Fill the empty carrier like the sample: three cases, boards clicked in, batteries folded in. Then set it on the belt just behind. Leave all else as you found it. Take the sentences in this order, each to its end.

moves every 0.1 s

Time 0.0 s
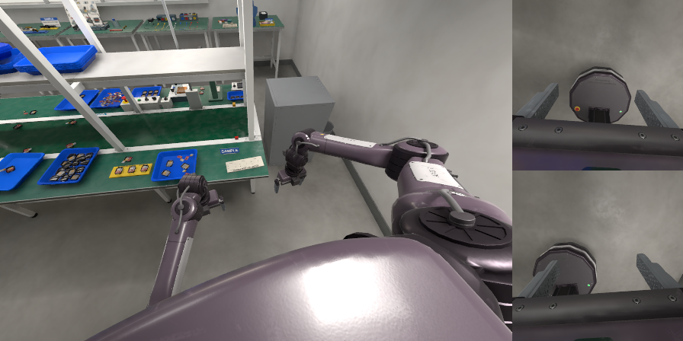C554 R537675352500600500594500535110e592577310 L452666316500600500594500535110e445624226

R499499499 L499499499
R493499495500495500500 L493505496
R484498489500488500500 L483515491
R473498482500481500500 L473524486
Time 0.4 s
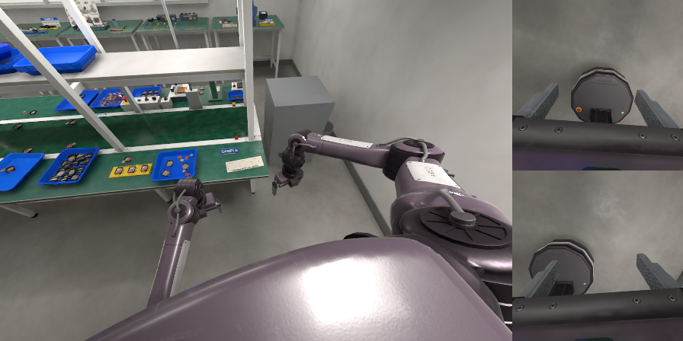C554 R532674349500600500589501546110e590578311 L447671314500600499594500534110e445624224

R465497478501475500500 L466529483
R462497476501472500500 L460528481
R461498475500471500500 L456522479
R461498475500471499500 L455513478
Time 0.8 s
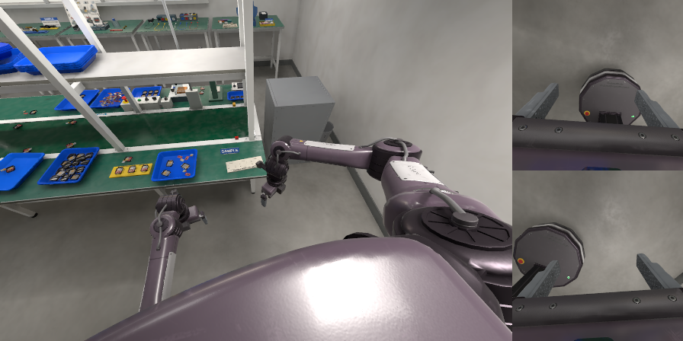C554 R516674339500600500562500579110e583581314 L430682306500600500594500534110e445625217

R461498475500471499500 L454505478
R461498475500472500500e469502512 L452500478
R461498474500472500500e466495514 L451499477
R462498476500472500500e464494513 L452500477
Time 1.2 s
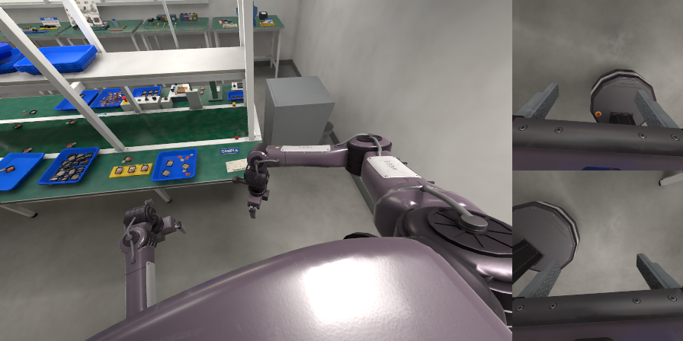C554 R499673328500600500522500598110e570582319 L409682296500600500594500534110e446625214

R463498476500473500500e463493511 L453500478
R469498480500477500500e467492509 L460499481
R478498486500483500500 L471499485
R489499492500491500500 L483499491
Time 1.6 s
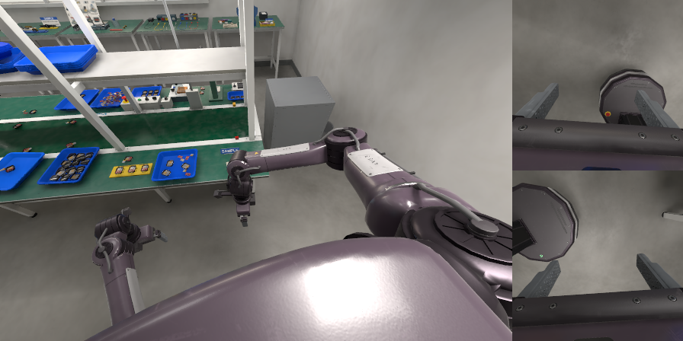C554 R487673321501600500491500600110e557579323 L393683289501600500594499534110e447625215

R497499496
R501499499500499501500
hold
hold
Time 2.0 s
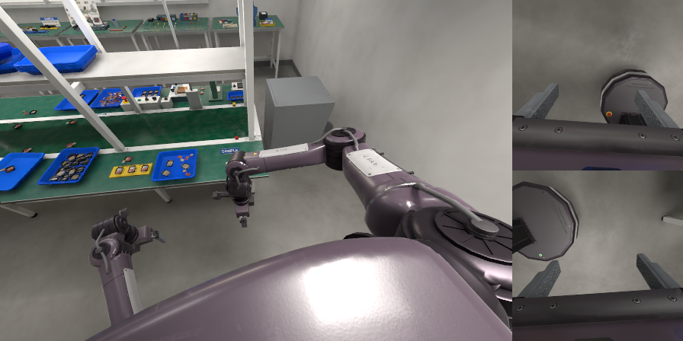C554 R486673320500600500489500599110e556579323 L392682289500600500594500534110e446625215

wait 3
R501499499 L501499499
hold
hold
L501499499
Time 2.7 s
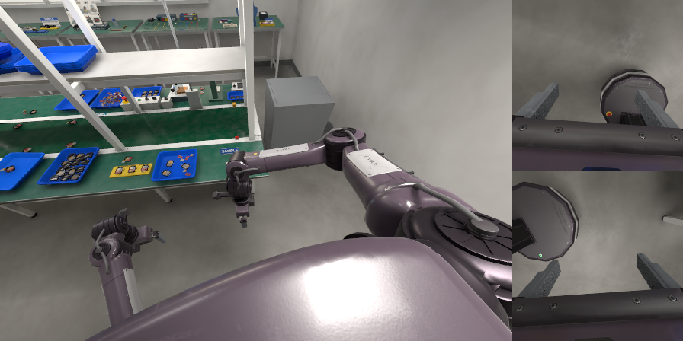C554 R487673320500600500489500599110e556579323 L392682289500600500594500535110e446625215

B503502500
B508504500
B514507500
B519510501
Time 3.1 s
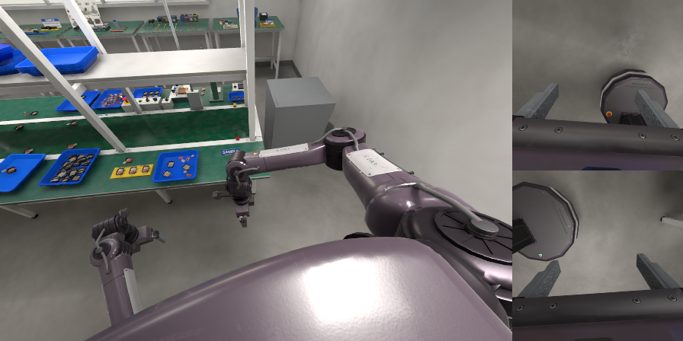C554 R486673321500600501489499599110e555579324 L392682289500600500594500535110e445625216

B524513501
B529516501
B533518501
B537520501
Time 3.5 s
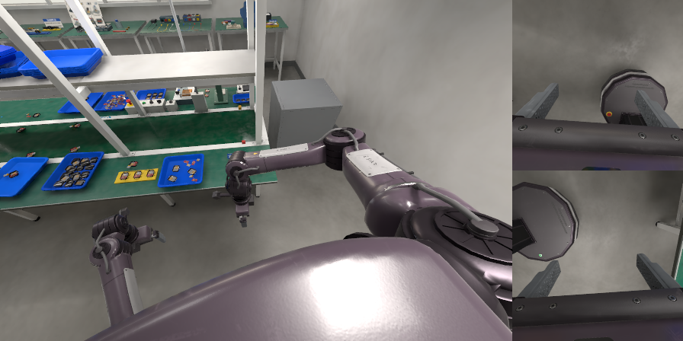C554 R486673321500600500489500599110e555579324 L392682289500600500594500535110e445625216

B540522501
L500499499 B544524501
B547525501
B549526501
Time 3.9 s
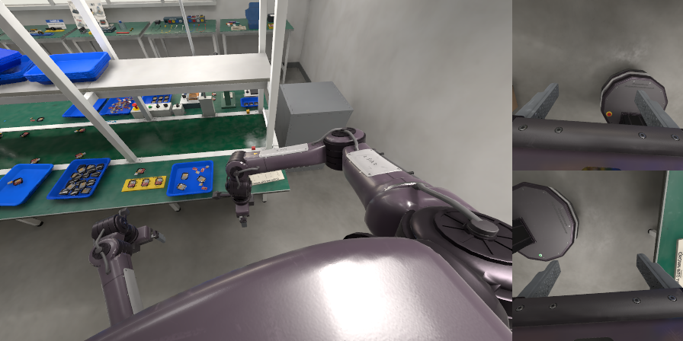C554 R486673321500600500489500599110e556579324 L392682289500600500594500535110e445625216

B550527502
B552528502
B552529501
B552529501
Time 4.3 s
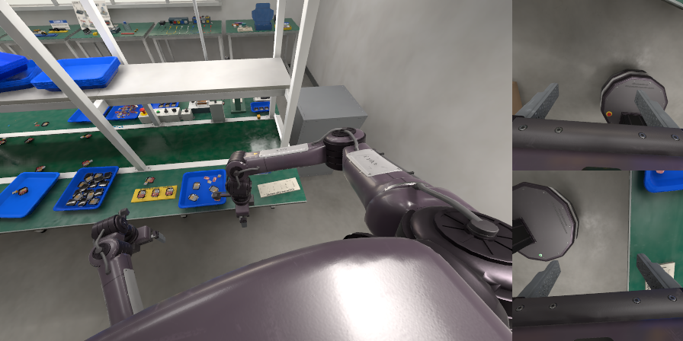C554 R487673320500600500489500599110e556579323 L392682289500600500594500535110e446625215

B552528501
B551527502
B549527502
B547526501
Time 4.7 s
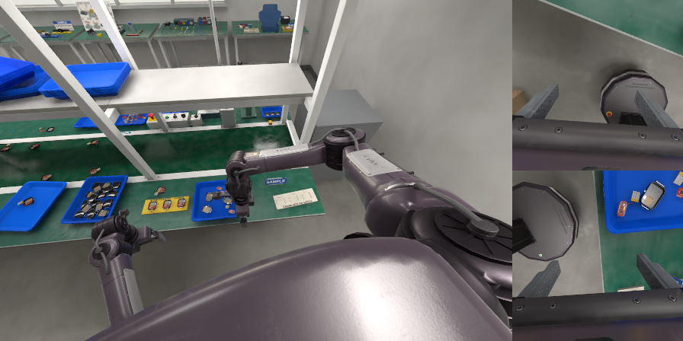C554 R487673320500600500489500599110e556579323 L393682288500600500594500535110e446625215

R501499498 B545524501
B542522501
B538521501
B534519501
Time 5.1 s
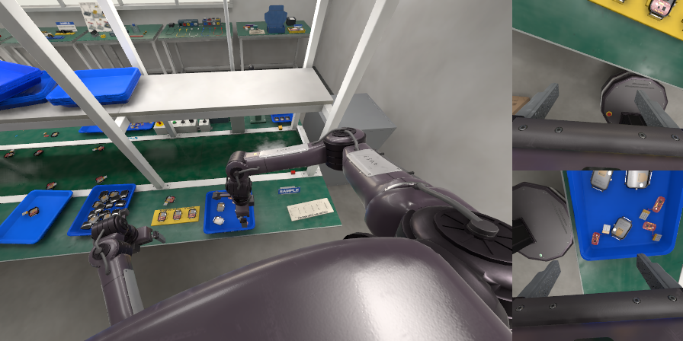C554 R487673320500600500489500599110e556579323 L393682288500600500594500535110e446625215

B530516501
B525513501
B520511501
B515509500
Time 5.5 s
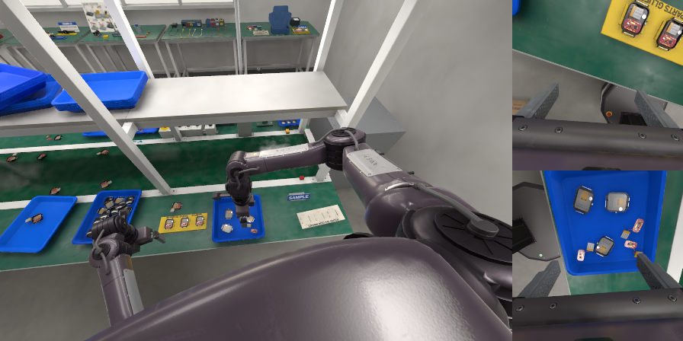C554 R487673320500600500489500599110e557579322 L393682288500600500594500535110e447625214

B511506500
hold
hold
hold
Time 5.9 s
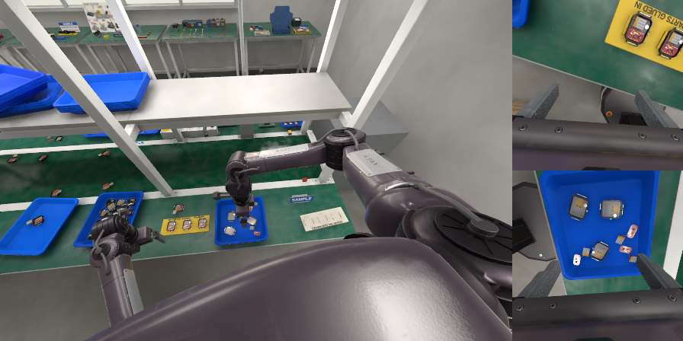C554 R487673320500600500489500599110e557579323 L393682288500600500594500535110e447625215

hold
hold
hold
R504514501500499500460
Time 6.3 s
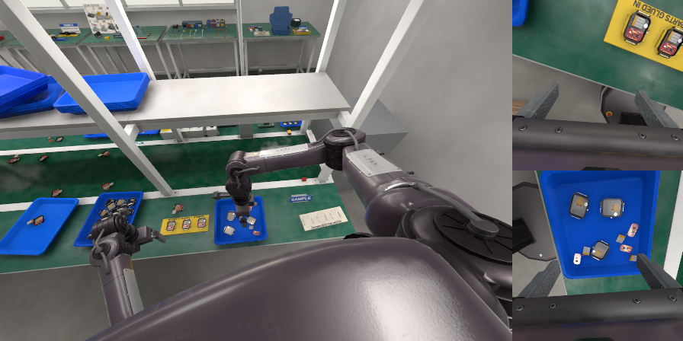C554 R486673320500600500489500599110e556579323 L392682289500600500594500535110e446625216

R509528501500495500460
R511529501500483500460
R508522501500470500500
R507520501500464500460
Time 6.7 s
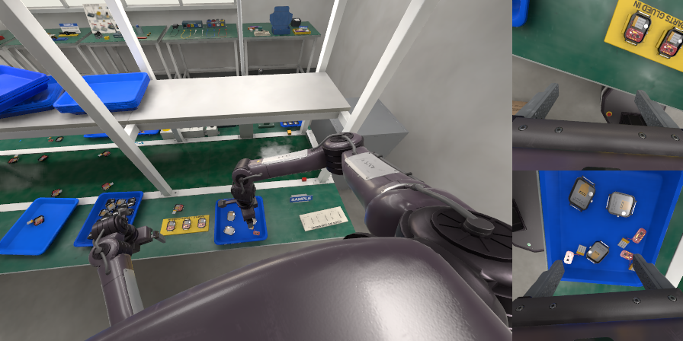C554 R490684321500600500465500594092e556582322 L392682289500600500594500535110e446625215

R506519501500463500468e494496502
R506519501500463500500e492496502
R506518501500465501500e492497502
R506515500500471501500e494499501
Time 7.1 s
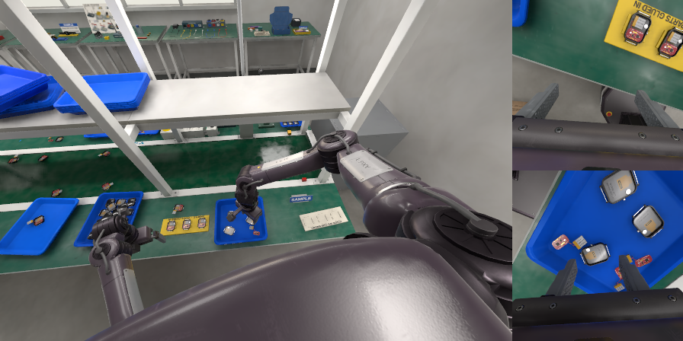C554 R493693322500600500421500561060e554581323 L393682289500600500594500535110e446625215

R504510500500479500500
R502505500500489500500
hold
hold
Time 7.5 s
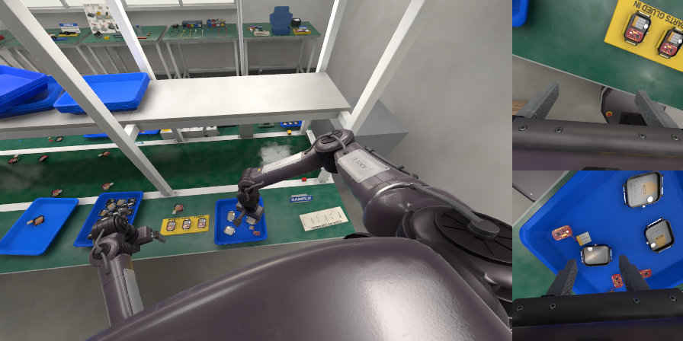C554 R494696322500600500410500544060e552581323 L392682289500600500594500535110e446625215

hold
hold
R501507499
R502514498
R502515498
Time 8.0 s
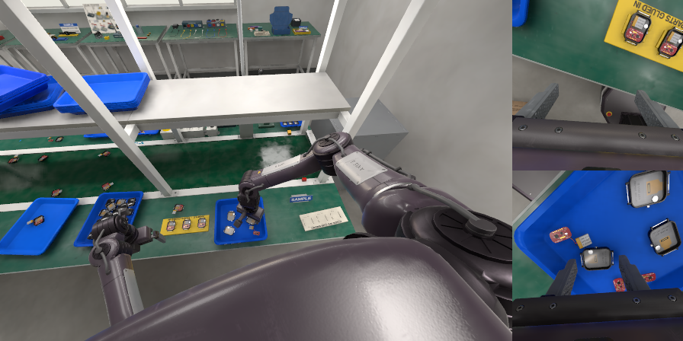C554 R494700322500600500411500545060e552582322 L392682289500600500594500535110e446625215

R501511499
R500506499
hold
hold
R501499500500501500488
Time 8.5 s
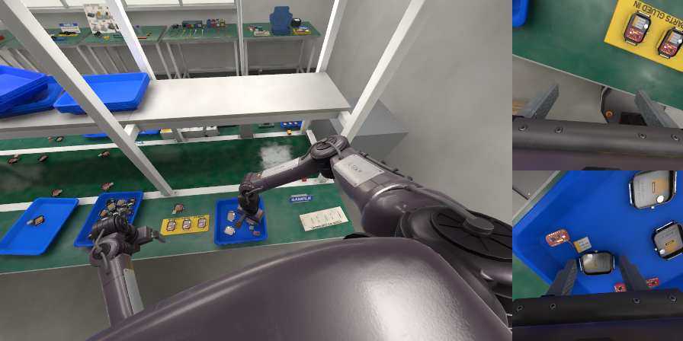C554 R494703322500600500411500545060e551584321 L392682289500600500594500535110e446625215

hold
hold
R501500499
hold
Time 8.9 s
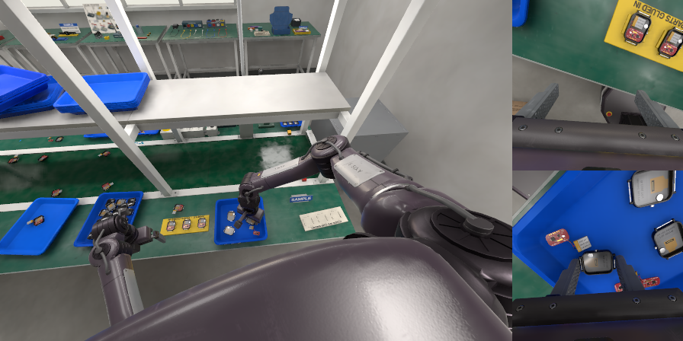C554 R494703322500600500411500545051e551584321 L392682289500600500594500535110e446625215

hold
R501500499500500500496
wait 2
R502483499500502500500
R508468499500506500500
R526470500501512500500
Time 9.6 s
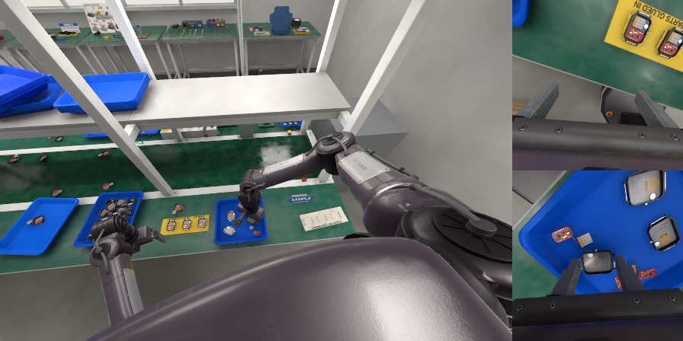C554 R495696322500600500413500549051e555581322 L393682289500600500594500535110e446625215

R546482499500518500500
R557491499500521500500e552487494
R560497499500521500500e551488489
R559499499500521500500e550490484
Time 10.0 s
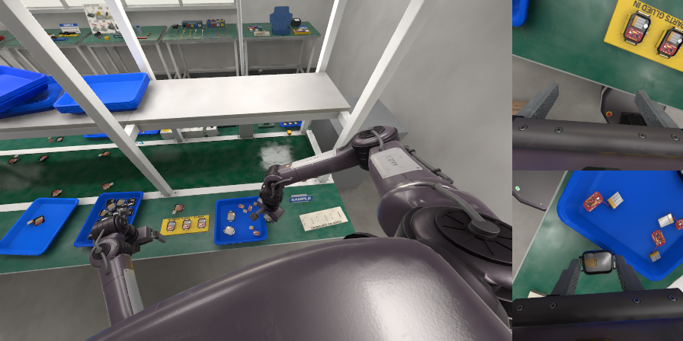C554 R514691322500600500428500569051e577575320 L392682289500600500594500535110e446625215

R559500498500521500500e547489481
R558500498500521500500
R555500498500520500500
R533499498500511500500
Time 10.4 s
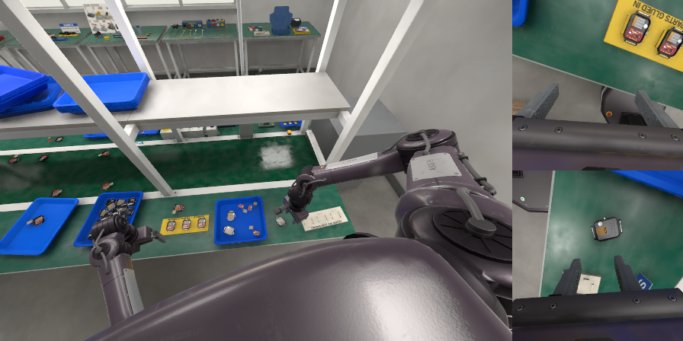C554 R543691321500600500457500590047e597570310 L392682289500600500594500535110e445625215

R510499499500503500500
hold
R497499499500499500513
R486503499500494500500
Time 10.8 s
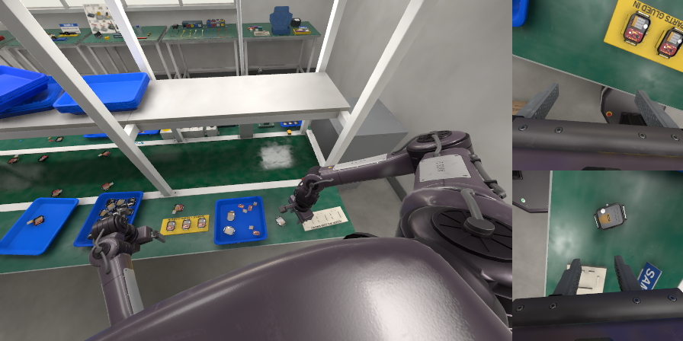C554 R545691321499600500459500591047e599569309 L392682289500600500594500535110e445625215

R470509500500488499500
R463511500500486499500
R465510500500487500500
R478505499500492500500
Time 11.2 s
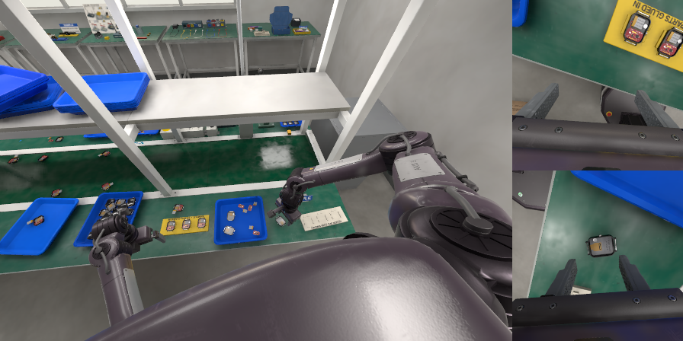C554 R533695322500600500445500583060e587575315 L392682289500600500594500535110e445625215

R492501499
hold
hold
R501510499
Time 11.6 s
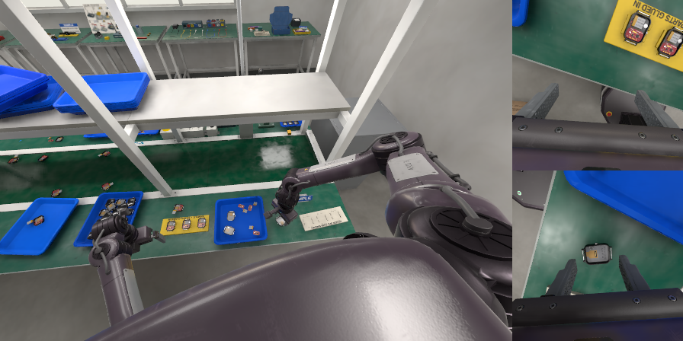C554 R529696322500600500441500581060e585576316 L392682289500600500594500535110e445625215

R501519499
R501519498500499500500
R501514499
R500508499
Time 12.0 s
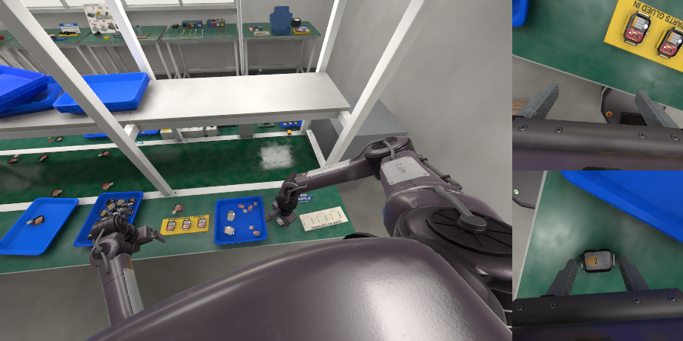C554 R530704322500600500440500580060e582580315 L392682289500600500594500535110e446625215

R500502499
hold
R501499499501500500488
hold
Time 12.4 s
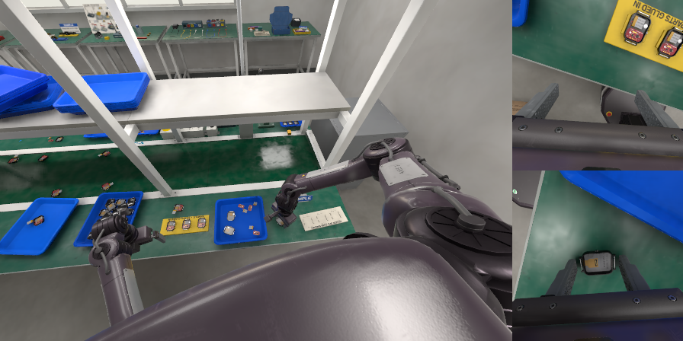C554 R530704322500600500440500580060e582580315 L392682289500600500594500535110e446625215

hold
hold
hold
hold
R500485499500501500496e501491504
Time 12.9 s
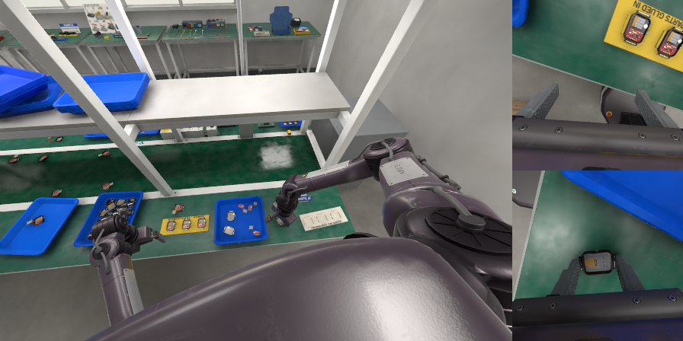C554 R530704322500600500440500580051e582580315 L392682289500600500594500535110e446625215

R502472499500502500500
R514468500500508500500
R530472499499514500500
R542483499500517500500
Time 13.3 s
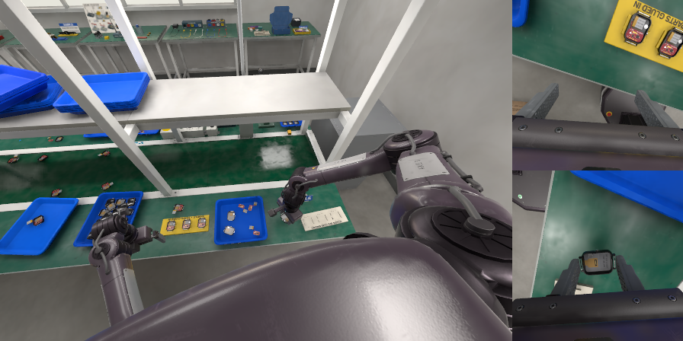C554 R537692322500600500450500587051e592572313 L392682289500600500594500535110e446625215

R548495498500517500500
R549502498500517500500
R546505498500516500500
R534510499500511500500
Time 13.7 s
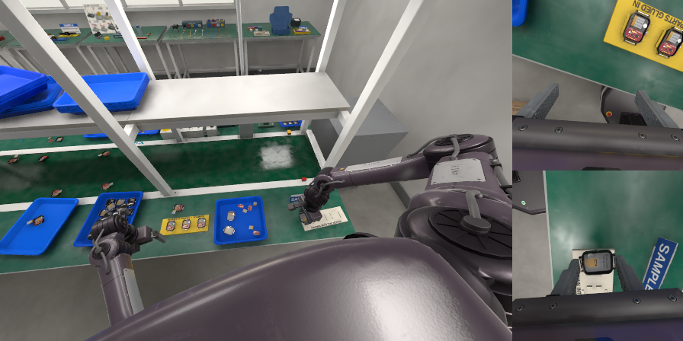C554 R557692321500600500474500597051e605567303 L392682289500600500594500535110e445625216

R520513499500505499500
R509508499
hold
hold
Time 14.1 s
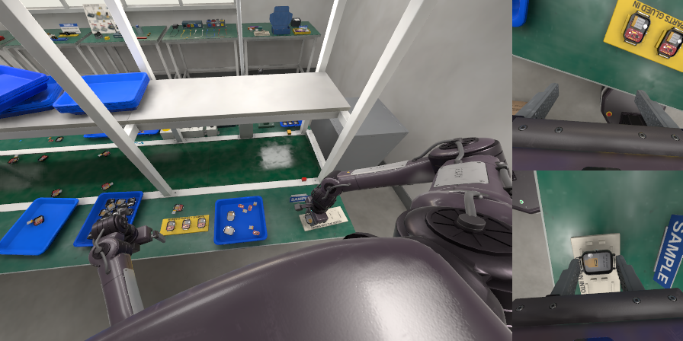C554 R563695321501600500478500598051e606568302 L392682289500600500594500535110e445625215

hold
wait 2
R499499499
R498499499
hold
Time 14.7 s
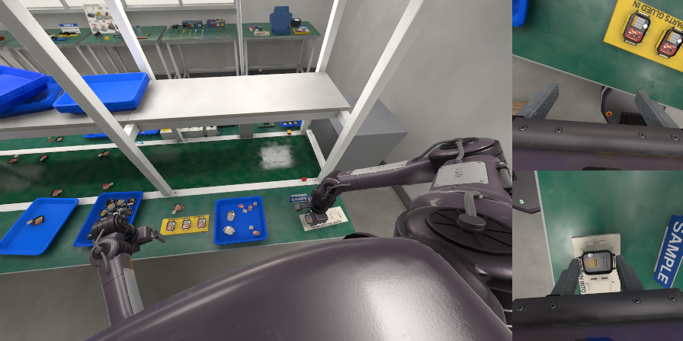C554 R562695321501600500478500598051e606568302 L392682289500600500594500535110e445625215

hold
hold
R500507498500500501500
R501515498
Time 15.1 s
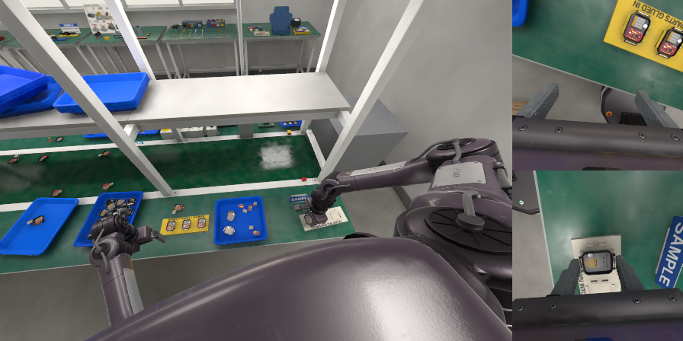C554 R562698321500600500478500598051e606568302 L392682289500600500594500535110e445625216

R501515498e491507507
R500511499500500500510
R499505500500500500509
hold
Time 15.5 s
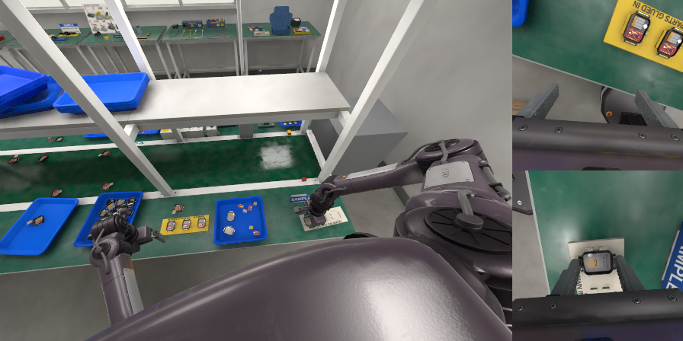C554 R563702321500600499478501598051e603571304 L392682289500600500594500535110e445625215

hold
hold
hold
hold
hold
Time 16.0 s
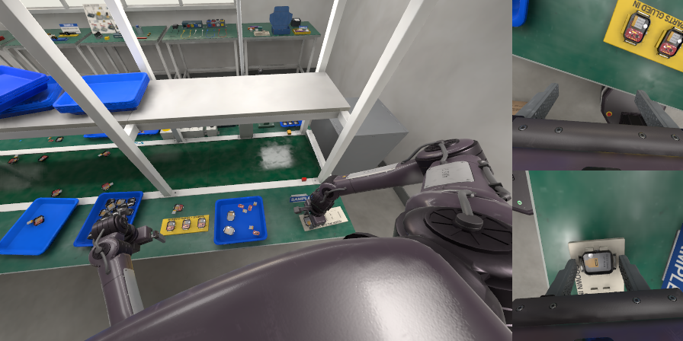C554 R563702321500600499478501598060e603571304 L392682289500600500594500535110e445625215

R497482499501505500500
R492467498501512500500
R474471495500522499500
R454483493500531499500
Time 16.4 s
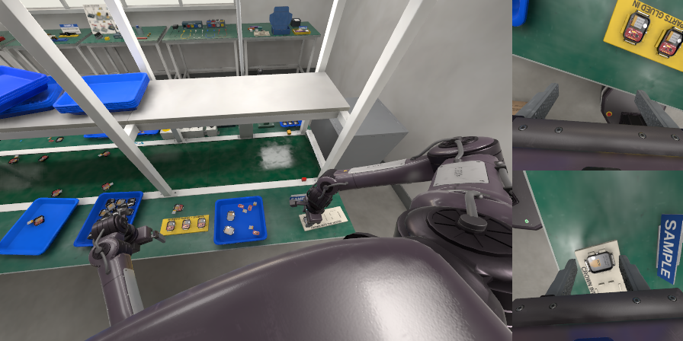C554 R557692321500600500497500600060e605567303 L392682289500600500594500535110e445625216

R443492493500536500500
R441497493500537500500e466521522
R441499492500537500500
R441499492500538500500
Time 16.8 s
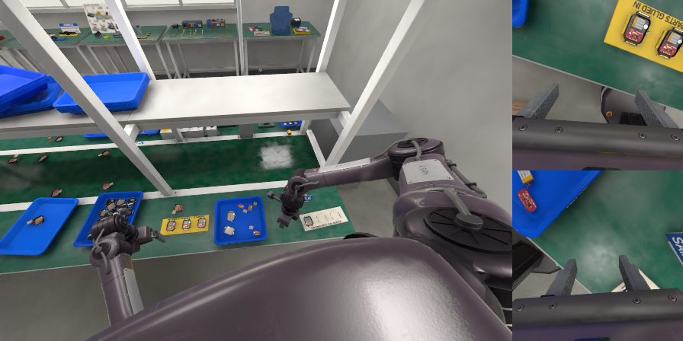C554 R532691318500600500550500587060e593576311 L392682289500600500594500535110e445625215

R442500491500538500500
R442499491500537500500
R442499492500537500500e452523508
R442499493500537500500
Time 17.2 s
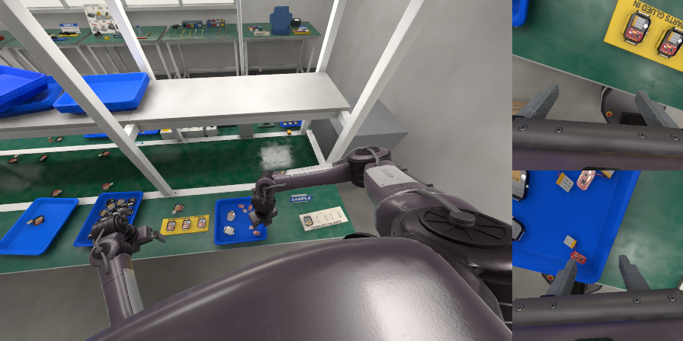C554 R504691314500600500591500540060e573588315 L392682289500600500594500535110e446625215

R441499493500537500500
R444500492500536500500
R451500492501532500500
R458501494501527500500e463517487
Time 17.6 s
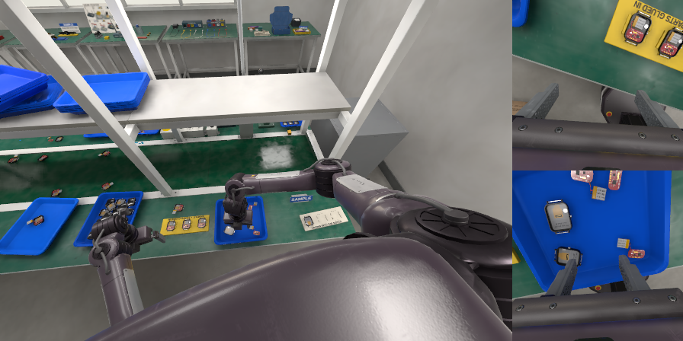C554 R480691311501600500600499491060e553597313 L393682289500600500594500535110e446625215

R463502495501524501500e470527474
R471509496500518501500e477529469
R481515496500511500500e481520475
R490511498e489509487
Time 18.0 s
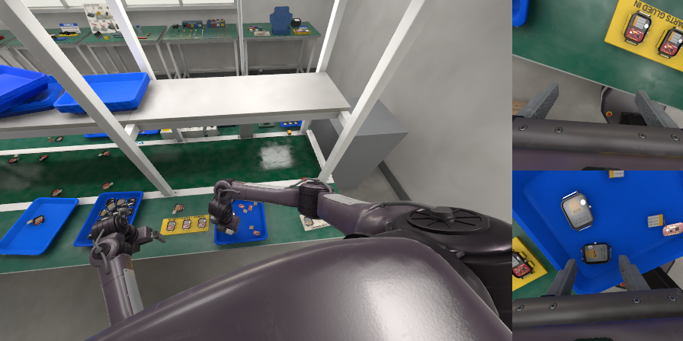C554 R469695310500600499595499468060e542607302 L393682289500600500594500535110e446625215

hold
hold
hold
hold
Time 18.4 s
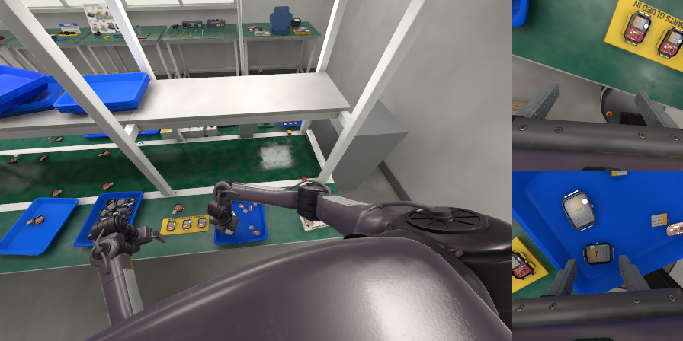C554 R468696310500600500595500468060e541608301 L393682289500600500594500535110e446625215

hold
hold
R502499500
hold
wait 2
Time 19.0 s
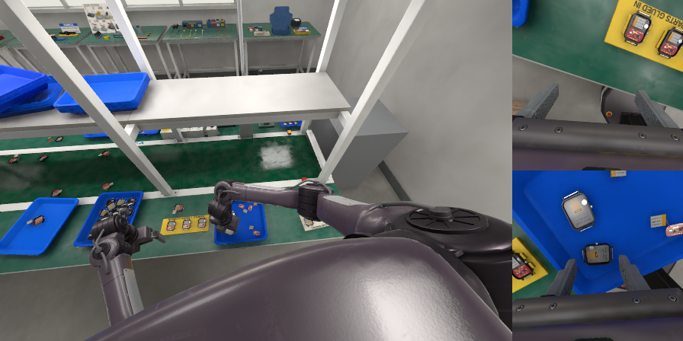C554 R469696310500600500595500468060e541608301 L393682289500600500594500535110e446625215

R501507500e499504495
R502515500e499507491
R502516499e499506491
R501511500e499504494
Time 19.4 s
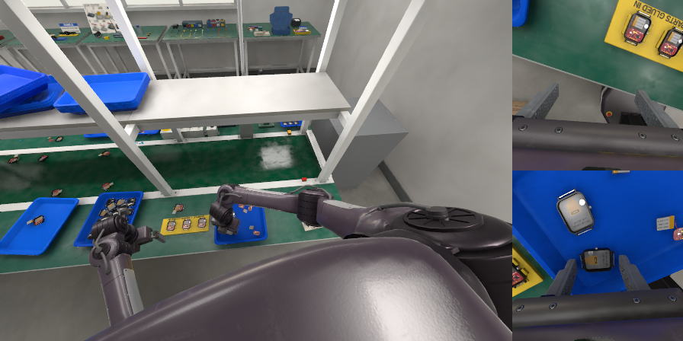C554 R469701310500600500595500468060e541610298 L393682289500600500594500535110e446625215

R501506500
hold
hold
R501499499500501500488
hold
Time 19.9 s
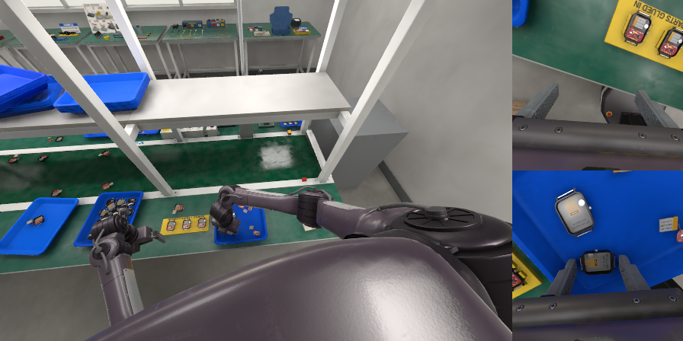C554 R469702310500600500595500467060e541611297 L393682289500600500594500535110e446625215

Re500502497
hold
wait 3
R501500500500500500496
hold
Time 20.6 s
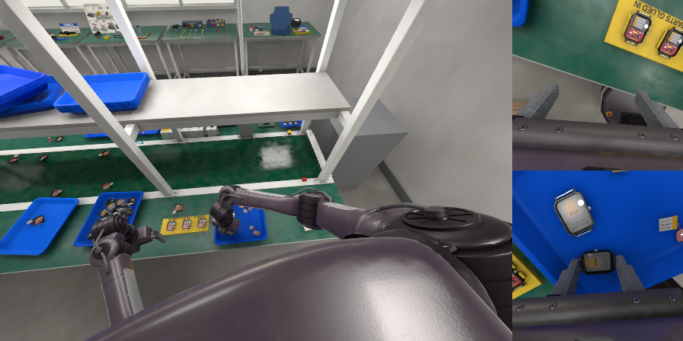C554 R469702310500600500594500467051e541611296 L393682289500600500594500535110e446625216

hold
R502484499500496500500e505503496
R507469500500492500500e510507491
R524471502500484500500e522505495
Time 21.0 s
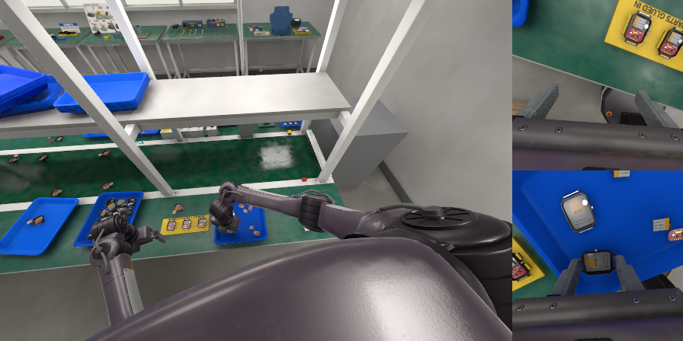C554 R470696310500600500596500473051e544613294 L393682289500600500594500535110e446625215

R542480505500475500500e536498505
R553489507500471500500e546491513
R557497507500470500500e549487512
R557500507500470500500
